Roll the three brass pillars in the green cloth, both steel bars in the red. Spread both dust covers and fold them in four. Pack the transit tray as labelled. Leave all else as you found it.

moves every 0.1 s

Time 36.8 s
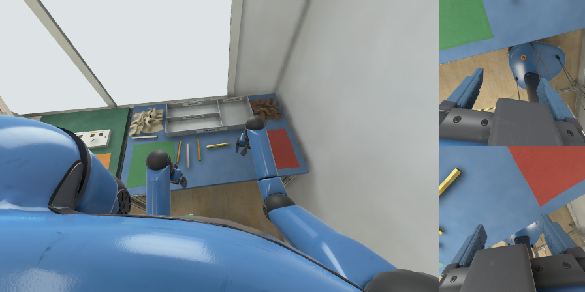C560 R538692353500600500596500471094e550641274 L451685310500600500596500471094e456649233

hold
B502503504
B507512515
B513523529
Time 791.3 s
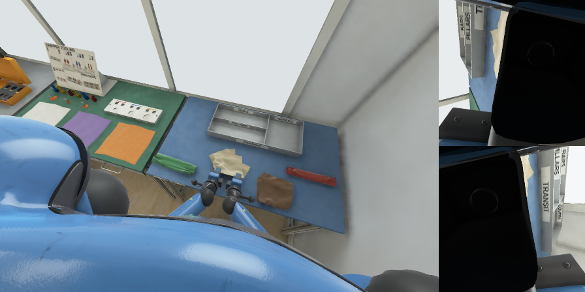C560 R528714331524558578517419556003e560653225 L501714339524558578483581445004e435649241

R505481516 L505481516
R504480516499500501500 L505480517499500500500
R505479517 L505480517
R505479517499500500500 L505479517499500501500
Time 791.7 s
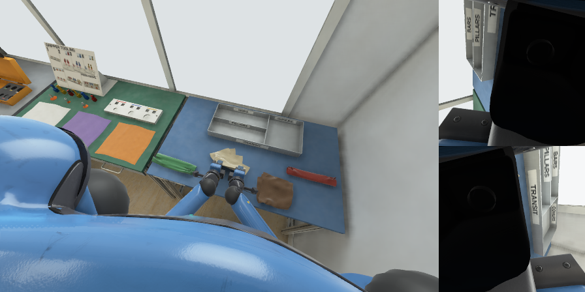C560 R531705339523560577517420557003e559653227 L504705347523560577483580443004e439650242

R505479518498500500500 L505479518498500501500
R505479518498500501500 L505478518
R505479518498500501500 L504478518498499501500
R505479518498500500500 L505479518
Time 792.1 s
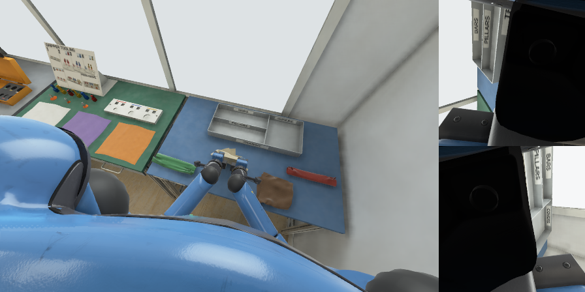C560 R533696347522562575518422560003e556653231 L506696355522562575482578440004e444652246

R505478518 L505479518498500500500
R505479517499500500500 L504479518
R504479517498500501500 L504479517499500501500
R504480516 L504480516499500501500
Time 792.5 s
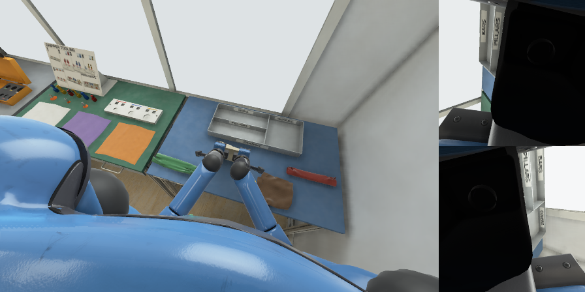C560 R535687354522564573518424562003e554653237 L508687362522564573481577439004e449653252

R504480516499501500500 L504480516499500500500
R504481515499501500500 L504481516499500500500
R504482515499500500500 L504481516499500501500
R504482515499500500500 L503481515
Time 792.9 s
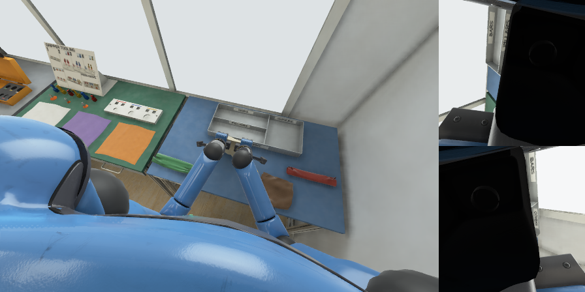C560 R537679361522566572519424563003e552652244 L510678369522566572480575437004e454653259

R504481515 L503481515499500500500
R503483515499500500500 L503484515
R503488515 L504488515
R503495514 L503495514
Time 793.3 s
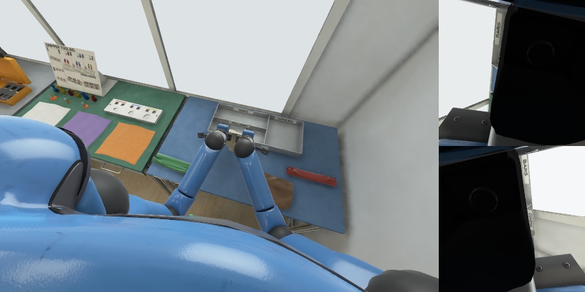C560 R538673368522567571519425564003e550650251 L511672376522566572481575437004e458653267

R503501513501500500500 L503501513
R503506512 L503506512501500500500
R503510510502500500500 L503510511502500500500
R502512508 L502512508502500499500
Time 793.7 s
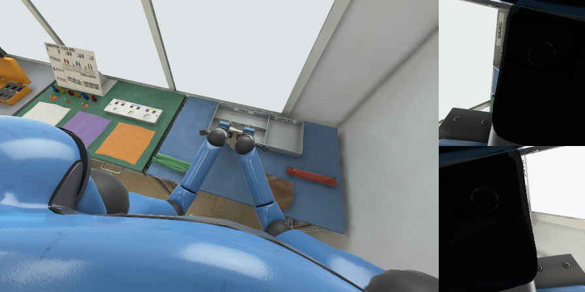C560 R539676373522565573519424562003e549649254 L512676381522565573481576438004e460653270

R502513505502500499500 L501513505
R501513501 L500513501501500500500
R500514496501500500500 L500513496502500500500
R499514493501500500500 L499514492
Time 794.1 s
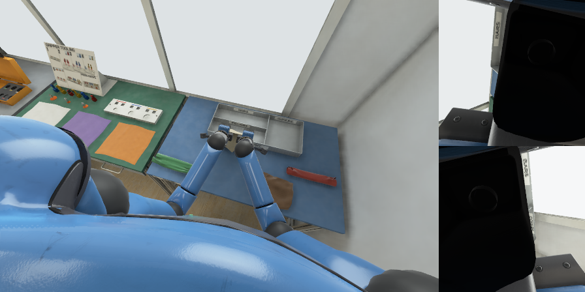C560 R540682373522564574519423561003e550650254 L512682381522564574481577439004e460653269

R499514491 L499514491502500499500
R499511492501500500500 L499511492
hold
hold
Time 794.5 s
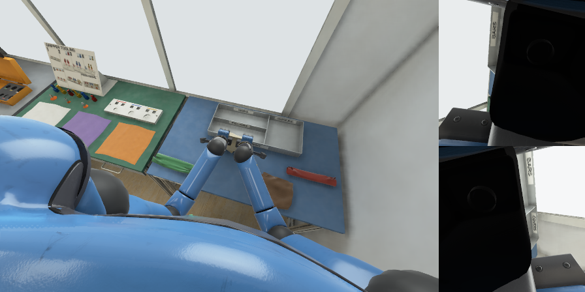C559 R539686371522563575518422560003e550651251 L512686379523562575482578440004e458653266

hold
hold
L500500500
hold
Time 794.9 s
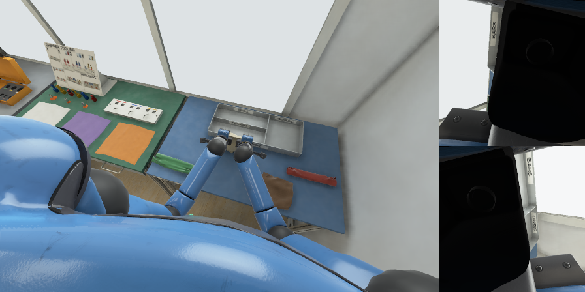C560 R539686371522563575519422560003e550651251 L512686379523562575482578440004e458653266

R500502497 L500502498
R500508494501500499500 L499507494
R499512491 L499512491501500500500
R498513489501500500500 L499513489
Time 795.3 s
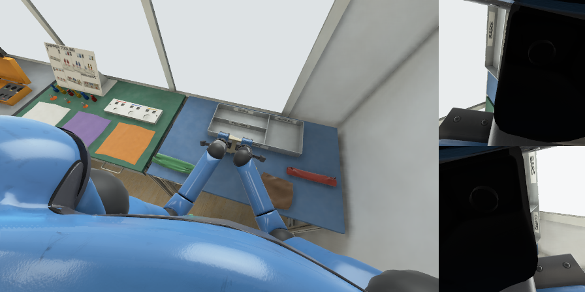C560 R539690368523562575518421559003e551651248 L512690376523562575482579441004e457653264

R498512488501500500500 L498512488501500499500
R498511487 L498512487501500499500
R498510486501500500500 L498511486
R498511486501500500500 L498510486501500500500
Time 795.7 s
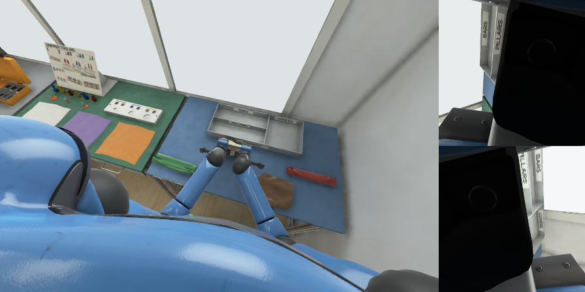C560 R538695362523561576518421558003e552652243 L511695370523561576482579442004e454653260

R498510487501500499500 L498510487
R498511486 L497511486501500500500
R498511486501500500500 L498510486
R498511486 L498511486501500500500
